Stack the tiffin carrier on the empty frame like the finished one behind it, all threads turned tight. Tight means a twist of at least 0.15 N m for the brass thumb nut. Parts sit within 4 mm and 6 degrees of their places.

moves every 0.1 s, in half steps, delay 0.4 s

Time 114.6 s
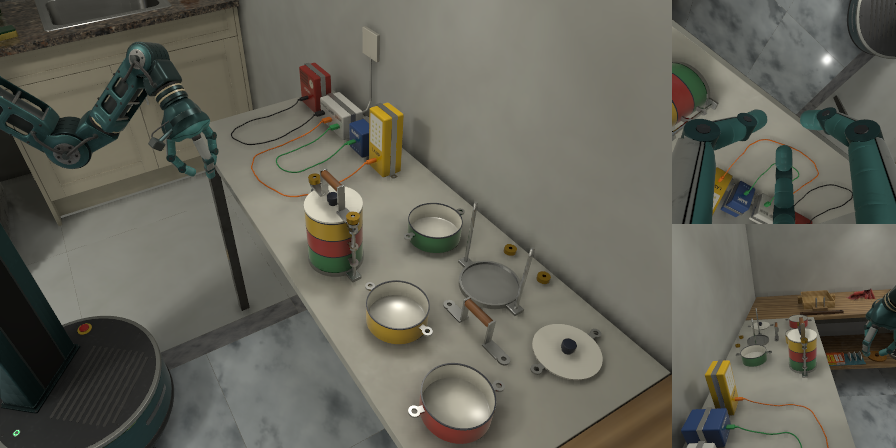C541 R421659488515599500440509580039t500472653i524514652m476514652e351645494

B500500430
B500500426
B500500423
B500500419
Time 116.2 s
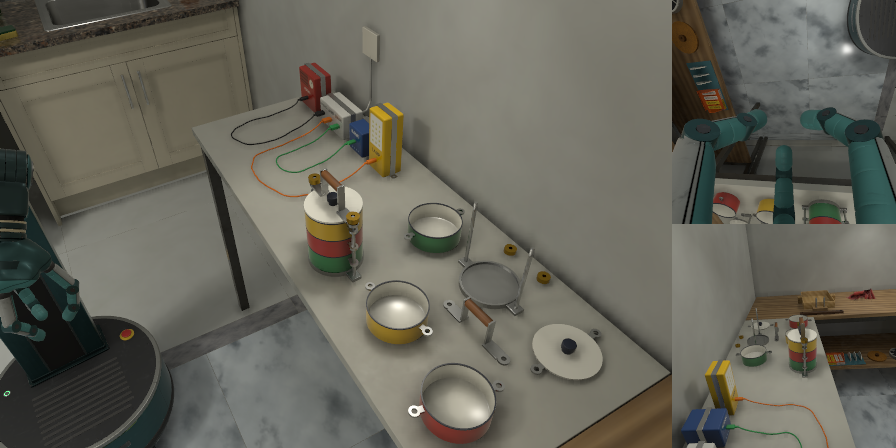C541 R377659384511599489515509598039t500472653i524514652m476514652e333645439

R503500502 B502500500
B507500505
B513500510
B519500514
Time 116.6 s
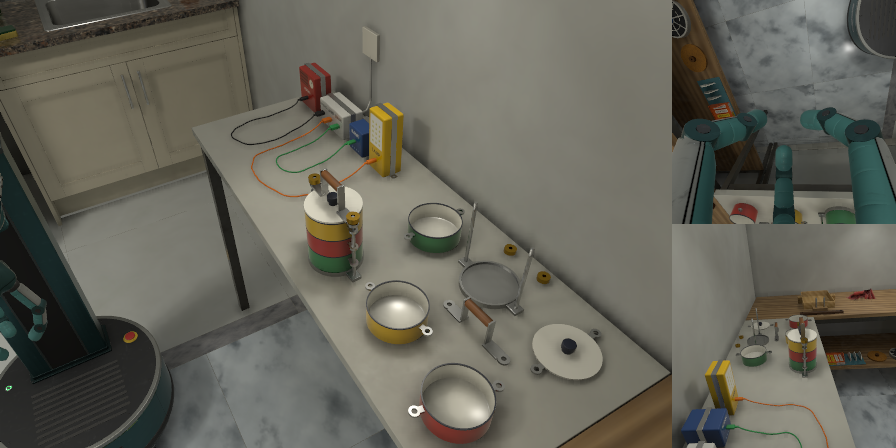C541 R369659377510599488523509597039t500472653i524514652m476514652e328645434

B525500517
B530501521
B535501525
R502500501 B540501527
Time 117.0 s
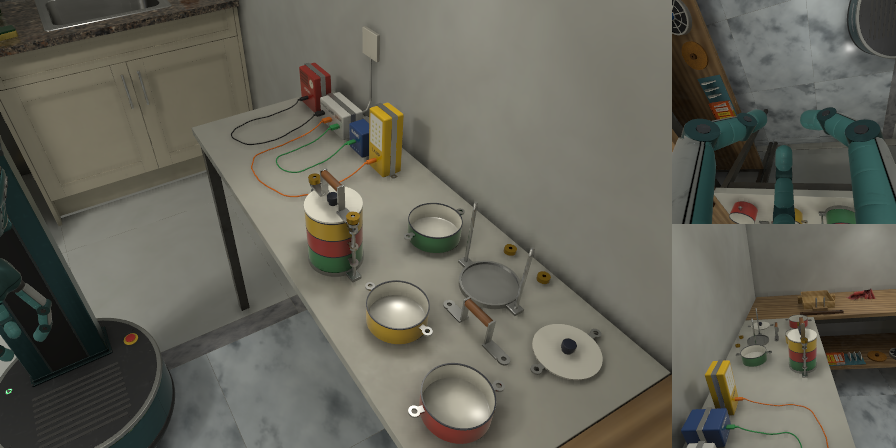C541 R374659375510599488521509597039t500472653i524514652m476514652e332645431

B545501528
R501502498502498501500 B550501533
B554502537
R504502498 B557502539
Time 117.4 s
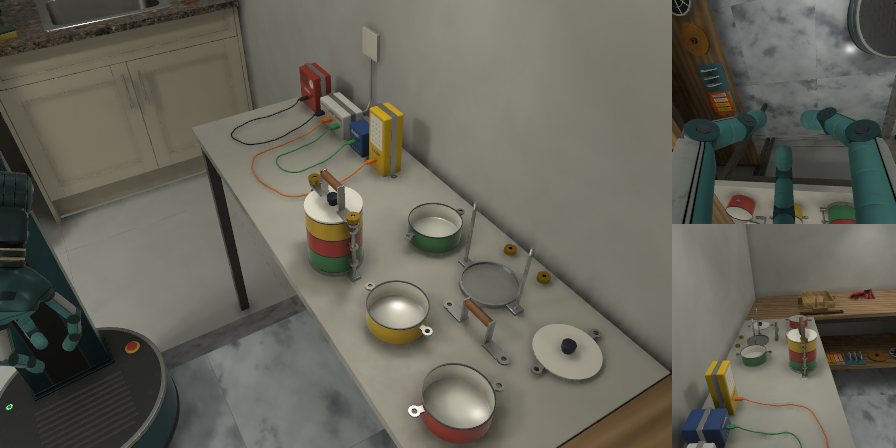C541 R387659371511599489515509598039t500472653i524514652m476514652e340645426

B561502541
B564503542
B567503546
B569503546
